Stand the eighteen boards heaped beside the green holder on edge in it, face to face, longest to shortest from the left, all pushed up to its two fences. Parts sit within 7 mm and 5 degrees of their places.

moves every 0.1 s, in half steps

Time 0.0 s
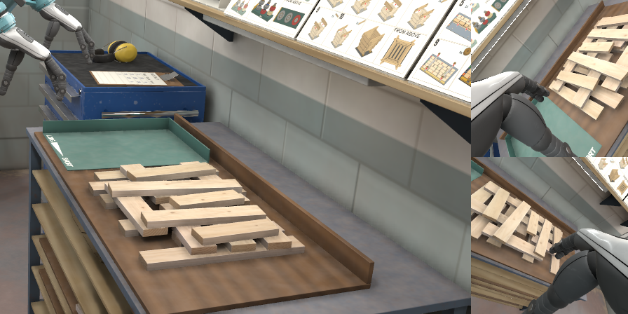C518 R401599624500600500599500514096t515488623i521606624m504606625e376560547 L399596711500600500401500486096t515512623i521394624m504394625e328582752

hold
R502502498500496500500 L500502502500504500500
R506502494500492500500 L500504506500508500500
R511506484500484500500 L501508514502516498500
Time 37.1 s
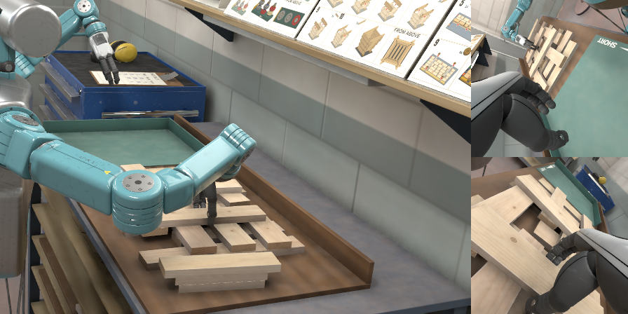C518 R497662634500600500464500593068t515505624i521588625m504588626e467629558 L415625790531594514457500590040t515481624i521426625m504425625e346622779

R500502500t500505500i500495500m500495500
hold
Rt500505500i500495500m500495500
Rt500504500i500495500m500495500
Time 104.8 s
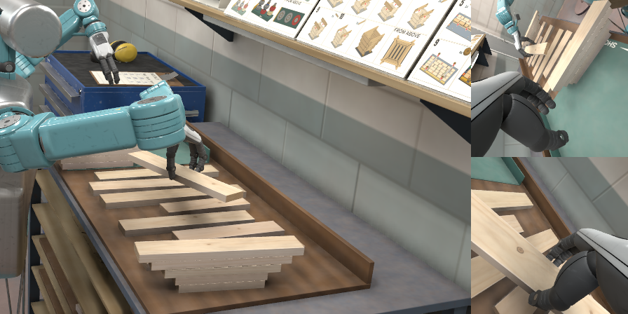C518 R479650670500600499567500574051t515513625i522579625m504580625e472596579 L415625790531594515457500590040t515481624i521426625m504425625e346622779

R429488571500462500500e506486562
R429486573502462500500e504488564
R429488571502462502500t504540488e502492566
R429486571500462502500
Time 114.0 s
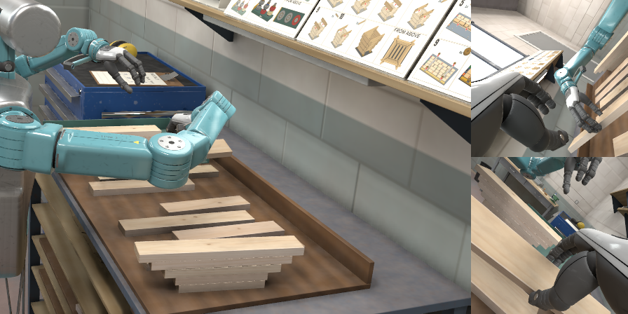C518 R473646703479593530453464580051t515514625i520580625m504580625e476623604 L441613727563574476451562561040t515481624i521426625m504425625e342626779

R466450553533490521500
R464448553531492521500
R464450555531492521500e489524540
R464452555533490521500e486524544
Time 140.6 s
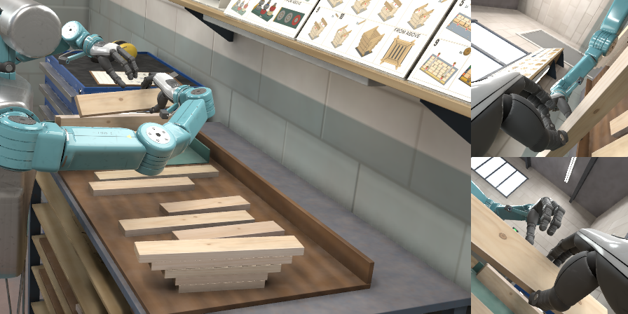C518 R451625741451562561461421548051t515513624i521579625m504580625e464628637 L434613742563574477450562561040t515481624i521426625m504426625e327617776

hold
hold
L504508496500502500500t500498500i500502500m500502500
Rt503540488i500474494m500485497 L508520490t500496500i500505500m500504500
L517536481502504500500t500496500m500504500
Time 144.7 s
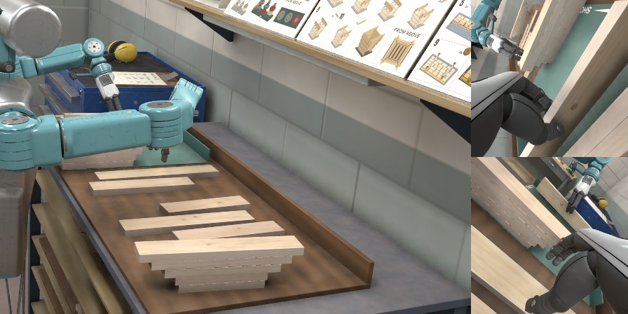C518 R461658722497600504455495589069t515505624i522589626m504588626e469611628 L420658799531594514458501591012t515469624i521442625m505442625e340625779

R502516494490502494500e494490508
Re496494504
hold
R500502500 L500500500
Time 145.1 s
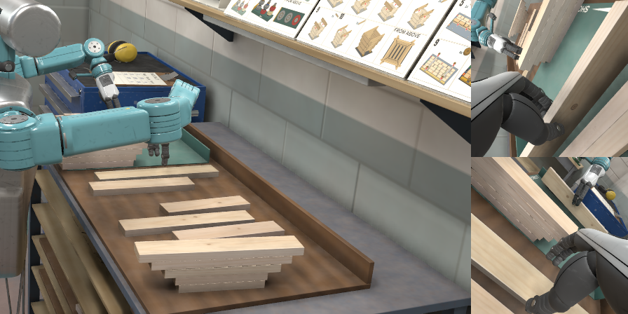C518 R462660721500600500456500590069t515505624i522589626m504588626e468609630 L420658799531594514457500591012t515469624i521442625m505442625e340625779

hold
hold
hold
R498500498
L500498500
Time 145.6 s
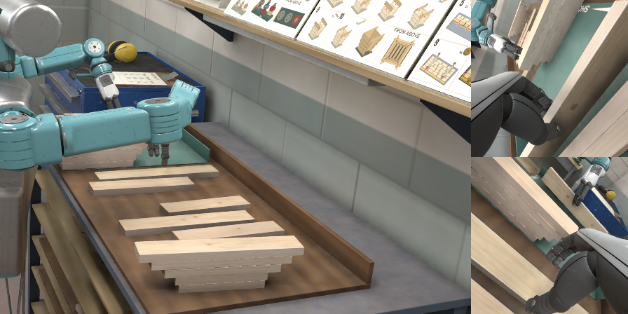C518 R462660721500600500456500590069t515505624i522589626m504588626e468610629 L420658799531594514457500590012t515469624i521442625m505442625e340625779

hold
hold
hold
R510508506 L500510504502502498500t503482495m499504499
R522518511 L502520506502502496500
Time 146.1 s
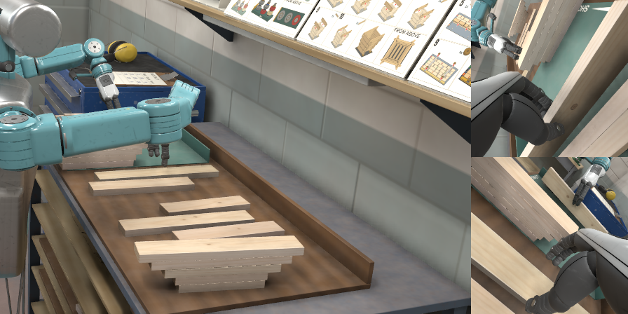C518 R462661721500600500456500590069t515505624i522589626m504588626e468610630 L420658800531594515458500591012t515469624i521442625m504442625e340625779

R533536517 L506524508
R537548519 L510518508500500496500
R528544513 L514512507
R512528506 L512506504
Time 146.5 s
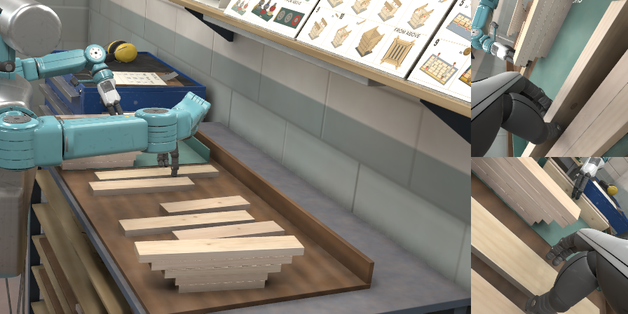C518 R469669724500600500456500590069t515505624i522589626m504588626e466617635 L422663801534593515458501591012t516469625i521442625m503442625e342626779

R504514502 L506500502
hold
L504502502
R500500500 L504502502500500500500
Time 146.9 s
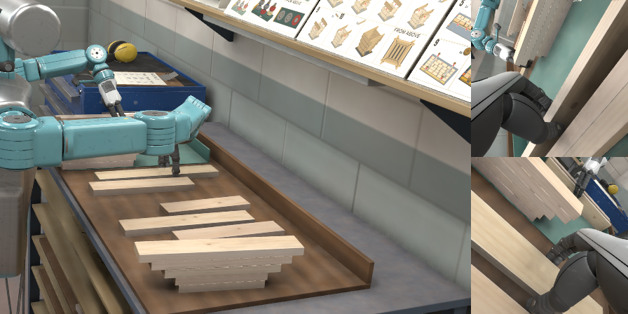C518 R469671724500600500456500590069t515505624i522589626m504588626e465618636 L422663802533593515458501591012t517469625i521442625m503442625e342627779

Lt501483494
hold
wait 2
R502500502
hold
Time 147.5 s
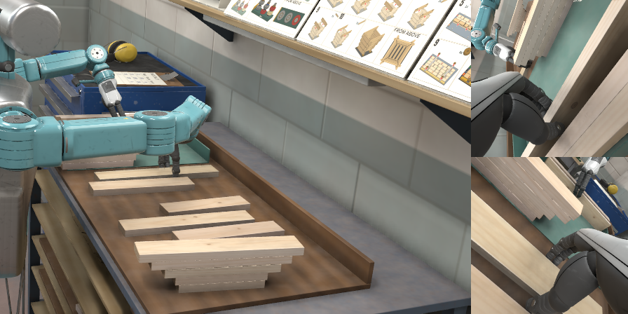C518 R469671724500600500456500590069t515505624i522589626m504588626e465618636 L422663802533593515458501591012t517469624i521442625m503442625e343627779

Lt500483495
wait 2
R502502500t500505500i500496500m500495500 L502498504t500491498i500507498m500502499
R502504500 L502496504502500500500t500500499i500500501m500501500
Ri500496500m500495500 L502494502510496504500t500501500i500499500m500499500
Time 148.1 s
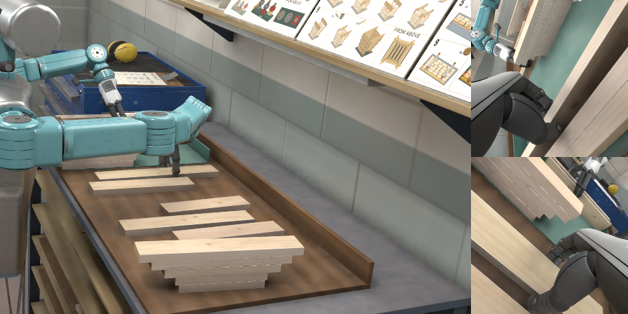C518 R470671725500600500456500590061t515509624i522585626m504584626e465619636 L422662802533593516458499591014t517470624i521441626m503441625e343627779

Rt500504500i500495500m500495500 L504494496520492509500t500501500i500498500m500498500
Rt500504500m500495500 L502492492528488513500t500501500i500498499m500497500
Rt500504500i500495500m500499500 L502492490531486515500t500502500i500497500m500497500
Rt500499500i500495500 L504494490531486515500t499508500i500490500m500491500
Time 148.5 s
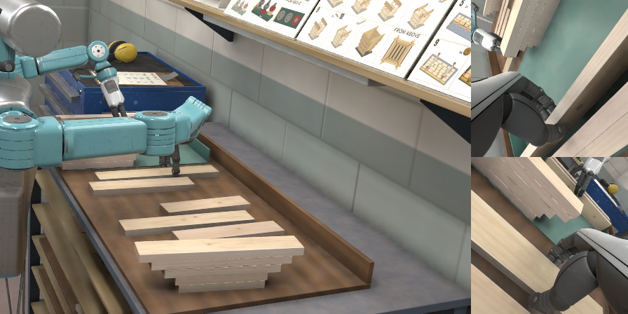C518 R470671725500600500456500590056t515511624i521581626m504582626e465619636 L422661801521590537451477584019t517473625i521438626m503438625e340625779

Rt500507500m500496499 L504494490531486515500t499512500i500486500m500486500
Rt501522497i499487498m500491498 L504492490531486515500t499516500i500483500m501483500
Rt503537492i499478496m500487497 L504494492531486515500t499515500i500484500m501483500
Rt503540489i499476494m500486496 L504498492533486517500t499509500
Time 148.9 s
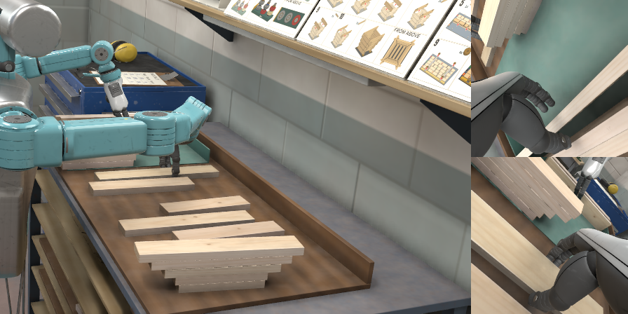C518 R470671724500600500456500590052t515513624i521579625m504580625e465619636 L423659801507580559447452570056t515490625i521418626m504418626e342624779

Rt504541489i499474494m501484497 L502504494533486517500
R500496500 L500508498531486515500
R500488500m501484496 L500514500529486515500
R498460496504500502500 L498514502524490513500
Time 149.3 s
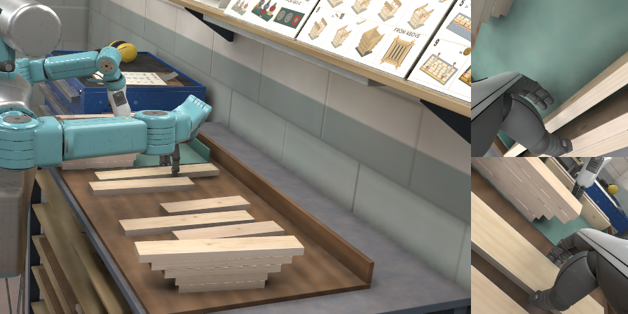C518 R470670724500600500456500590051t515513625i521579625m504579626e465618636 L422661801491565576448432552062t515492625i521415626m504415625e347626779

R498434492510498506500 L496512504516494509500
R499424484520496513500e524480459 L494508506508496504500
R499430476525492517500e528494445 L494506508
R501438472529492519500e528510439 L495504518500500502500
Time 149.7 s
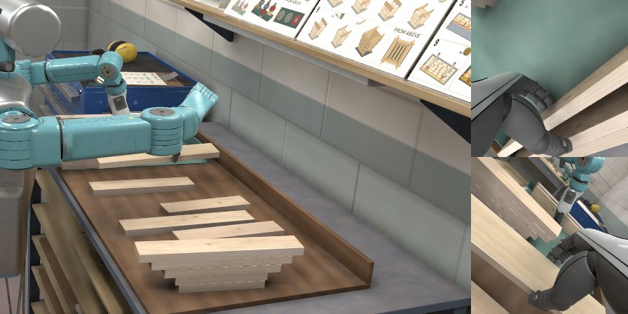C518 R469654721491598515453482587051t515512625i521579625m504579625e470615627 L421662803487560579449428547062t515492625i521415626m504415625e348627779

R499446472531492521500e526524445 L495502526
R499448472531490523500 L495500528
R499448472531490521500 L495498526
R499450472531492521500 L495498522
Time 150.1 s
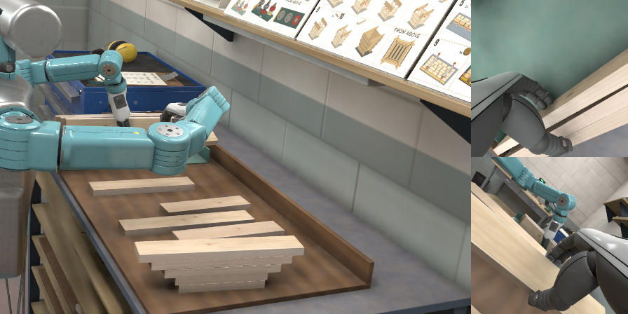C518 R468643716475590536453456576051t515512625i521579625m504579625e474621616 L420662808487561579449428547062t515492625i521415626m504414625e348627779

R497452472531492521500 L495500518
R497452472531490521500 L498502510
R497450474531490521500
R499452476529490521500
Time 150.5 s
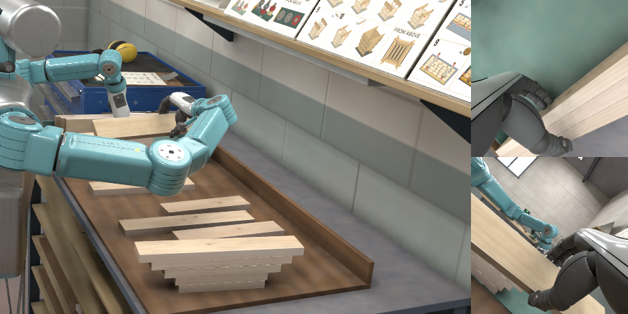C518 R467632711459574554457433560051t515512625i521579625m504579625e475629609 L420662810488561579449428547062t515492625i521415626m504414625e347627779

R499458478527492519500
R499468484521494515500e492536498 Li500500499
R498480490514496511500e492530504 Lm499501500
R498490496
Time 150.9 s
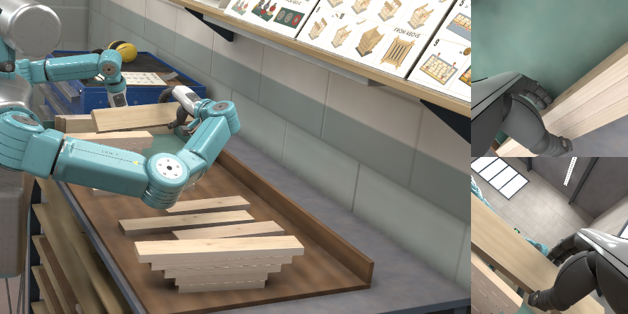C518 R466625708451562561461421548051t515512625i521579625m504579625e474636608 L420662810488561579449428547063t515492625i521414625m504414625e347626779

hold
Lm500502500
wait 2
Li499501501m500503500
hold
R498500500
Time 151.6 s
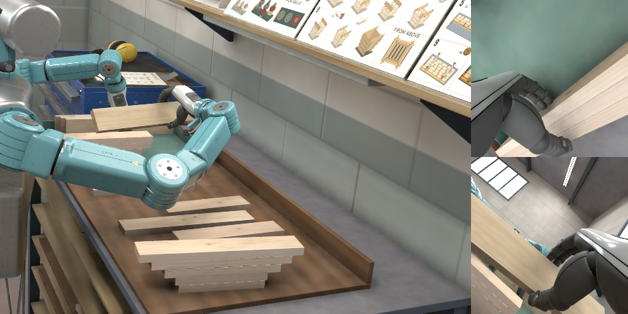C518 R466625708451562561461421548051t515512625i521579625m504579625e474637608 L420662810488561579449428548063t515492625i521414626m504414625e347627779

hold
Li500501500
hold
Lm501503500
Li501501500
L500490490498500498500t500496500i501499500m500501500
L503472468494500496500t500490500
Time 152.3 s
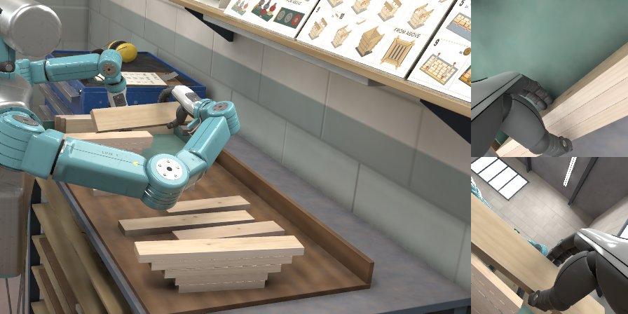C518 R466625708451562561461421548051t515512625i521579625m504579625e474637608 L420661809488561578449429548061t515491625i521415626m504415625e347626779

L508460446488500492500t500490500i500499500m500499500
L510458434481502485500t500500499i500503500m500502500e492482502
Rt503541488m500486497 L511460428473502481500t501496499i499509499m500506499
L509460426469502479500t500497500i500504500m500505500
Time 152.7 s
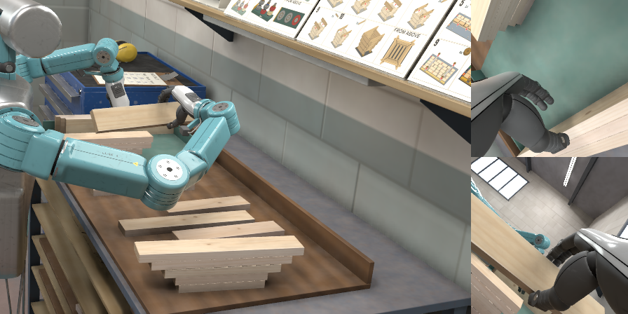C518 R466625708451562561461421548051t515512625i521579625m504579625e474637608 L422653796495572569443441557052t515485624i521418625m504417625e346623779

L511460424469502477500t500497500i500505500m500505500
L509462424469502477500t500498500i500505500m500504500
L511462422469502477500i500505500m500505500
L513462422467504477500t500498500i500501500m500501500
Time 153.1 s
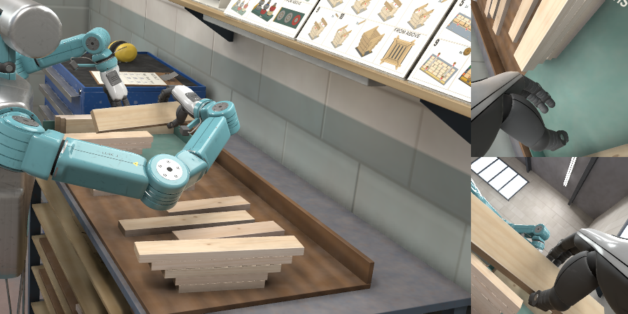C518 R466625708451562561461421548051t514513625i521579625m504579626e474637608 L424645779509585552436465568042t515481624i521424625m504423625e342622779

L515462420467504477500t500491499i500505500m500502500
L517462421469502477500t500499500i500502500
L521460419469502477500t500494499i500506499m500504499
L525460417469504477500t500505500i500499500m500501500
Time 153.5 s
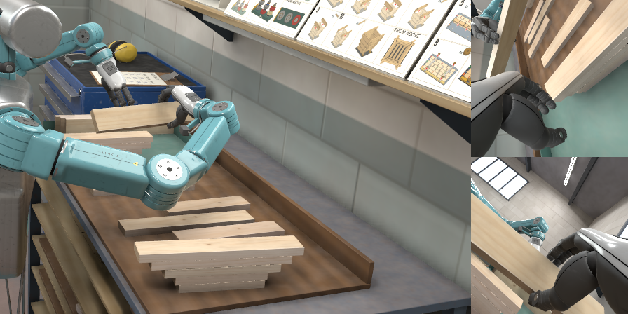C518 R466625708451562561461421548051t514513625i521579625m504579626e474637608 L429637761525592531434493575035t515476624i521428625m504426625e340621779

L529458413467504477500
L531458411467504479500t500505501
L533458411469504479500e520502503
L537458411469502477500
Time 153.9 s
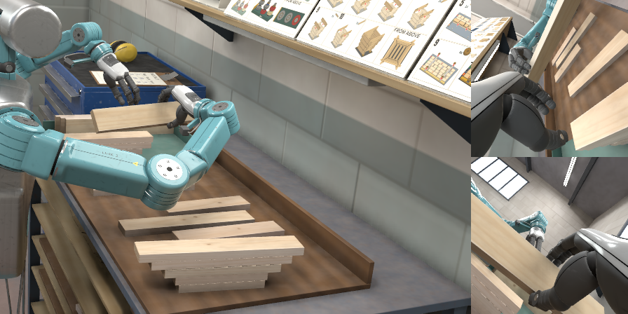C518 R466625708451562561461422548051t514513625i521579625m504579626e474637608 L436628741540591509437521575039t515480624i521426625m504426625e344622779

L537456409469502477500
L539456407469504477500
L539458409469504477500
L535460413471502477500
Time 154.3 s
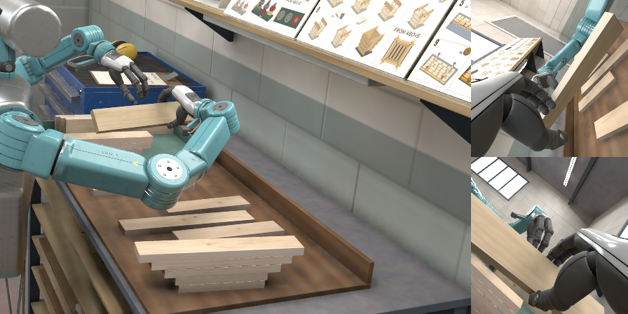C518 R466625708451562561461422548051t514513625i521579625m504579626e474637608 L445619721555583488444547568040t515481625i521426625m504426625e354624779

L529468427475502481500
L520478449483502485500
L511488472490502492500
L504494488
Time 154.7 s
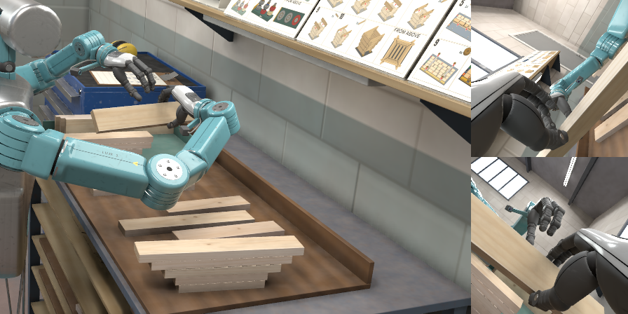C518 R466625708451562561461422548051t514513625i521579625m504579626e474637608 L450613709563574477450561562040t515481625i521426625m504426625e362627778

hold
hold
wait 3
L500502502
hold
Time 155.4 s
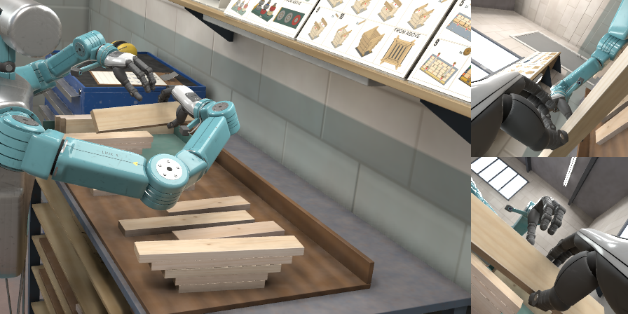C518 R466625708451562561461421548051t514513625i521579625m504579626e474637608 L450613708563574477450561562040t515481625i521426625m504426625e363627778

hold
hold
L502508494t500494500i500505500m500504500
L507520486
L515534479t500494500i500505500m500504500
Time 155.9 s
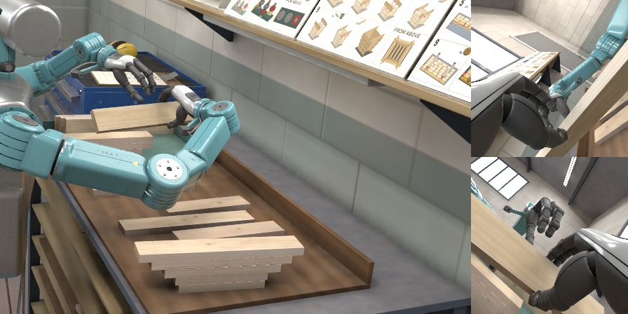C518 R466625708451562561461422548051t514513625i521579625m504579626e474637608 L450615707563574477450561562032t515477625i521430625m504429625e363628778

L521544475500502498500t500495500i500505500m500504500
L517538479t500495500i500505500m500504500
L511526484t500495500i500505500m500504500
L504512492t500495500i500505500m500504500
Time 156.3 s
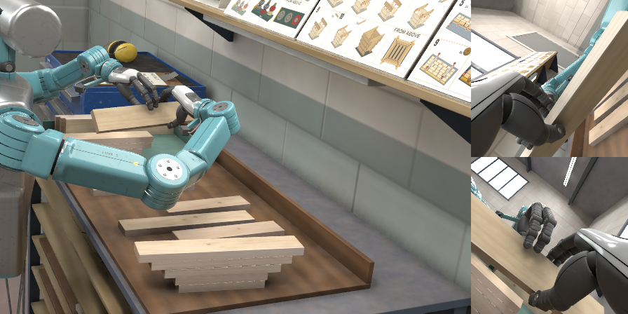C518 R466625708451562561461422548051t514513625i521579625m504579626e474637608 L454623703563574476452562562022t515471625i521435625m504433625e367633777

L500506496502500500500t500495500i500505500m500504500
L500502500t500500499i500505500m500504500
Lt500501500m500505500
Li500500499m500505500
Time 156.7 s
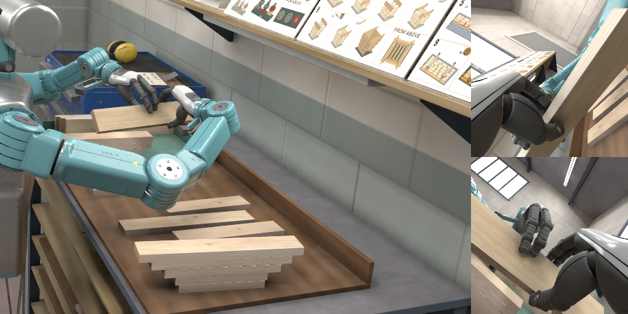C518 R466625708451562561461422548051t514513625i521579625m504579626e474637608 L454623703563574477452561562016t515470625i521440626m504438625e367633776

Rt505540488i500475494m500485496 Li500499500m500505500
Lm500505500
Lt500492498i500505499m500501499
Lt501485496i500509497m500502498
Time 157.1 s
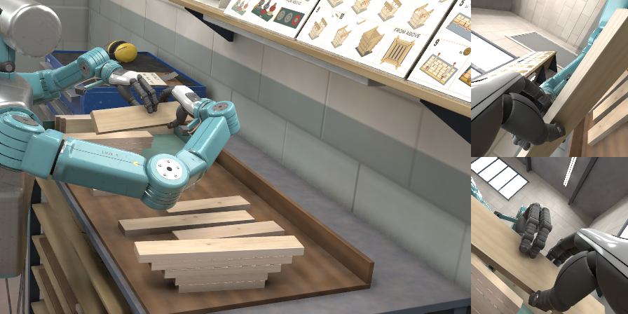C518 R466625708451562561461422548051t515513624i522579625m504579626e474637608 L454623703563574477452561562015t515470625i521440625m504441626e367633776

Rt502521497i499487498m500492499 Lt501480494i499512496m500504497
Rt499500500i499500500m500499500 Lt501483494i499510496m500506497
R502498498t500499500i500501500m500501500 Lt501483494i499511496
Rt500499500i500502500m500502500
R511490486t500499500i501502500m500502500
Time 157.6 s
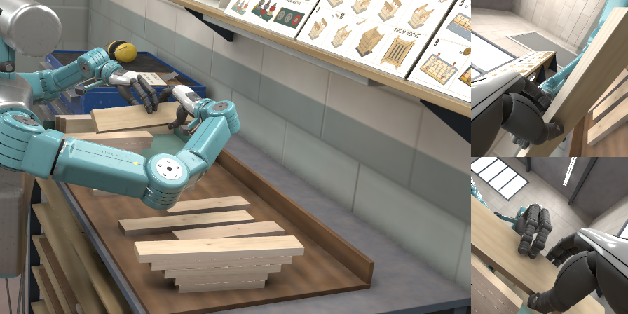C518 R466625708451562561461421548056t514509624i522581625m504581626e474637608 L454623703563574477452561562012t515468624i521441625m504441625e367633776

R527478463498500498500t500499500i500503500m500503500
R538476435494502496500t500493500i500508500m500508500 L498496502
R541484411488506494500t501494500e511478428 L498490504
R538498399484508491500t501496500i499504500m500504500e507478412 L493490520504502502500
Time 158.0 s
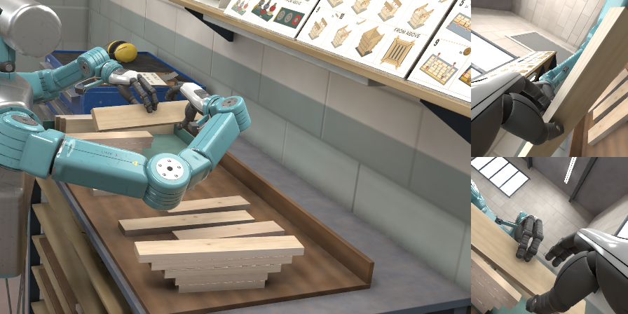C518 R473621695454566559460425553068t515505625i522588626m504588626e476633598 L454623703563574477452561562012t515468624i521441625m504441625e367633777

R532510395482506491500t501500500e501482408 L486496542508504504500
R526516395480506491500t500501500 L477506569512504508500
R526518397480508491500 L471518589516506511500
R526518397480508489500t500501500 L466526597518508511500
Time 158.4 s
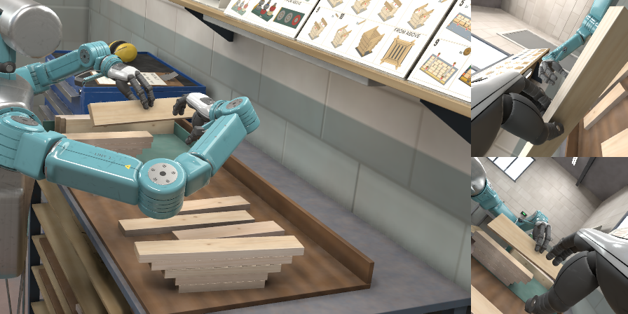C518 R480624672462576553459435564069t515504625i521588626m504589626e475630579 L449624717558579481451553569012t515468624i521441625m504441625e356629779

R526520397478508489500e481480425 L466530601518508511500
R528518397480506489500e479476429 L468532603518506513500
R528518395480506489500 L466532601518506513500
R526520397480508491500 L466532601518506513500
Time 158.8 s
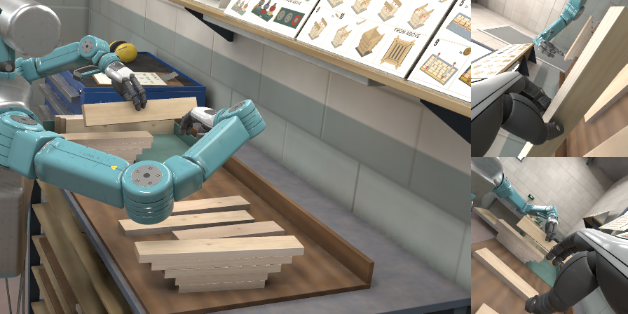C518 R486629650471586543459449575068t515505624i521588626m504588626e470626563 L442631738551585488451540577012t515468624i521441625m504441625e344627779

R526518397480508491500 L466532601520506513500
R528518397478508489500 L466532601520508513500
R528518397478508489500 L466532601518508513500e488486500
R528520397480508489500e472480457 L468532603518506513500e490490500
